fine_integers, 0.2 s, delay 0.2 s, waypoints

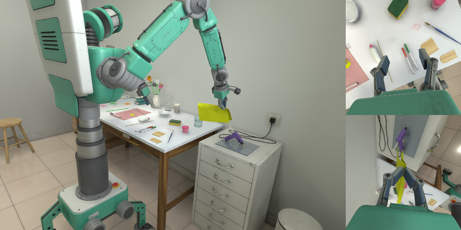R 531 -460 895, 50 6 -86, -87 0 -50, 3. L 451 39 814, 39 -14 -91, -27 -96 3, 70. Base. Camera -453 -966 1170, 72 63 -30, 67 -74 5
53050,-45963,89517,-19148,18892,-4483,270,45068,3856,81370,29557,-4032,6422,6995,0,0,0

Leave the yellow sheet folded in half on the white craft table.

53168,-46022,89401,-19147,18894,-4468,92,45085,3778,81331,29570,-4065,6432,6995,1166,6383,0
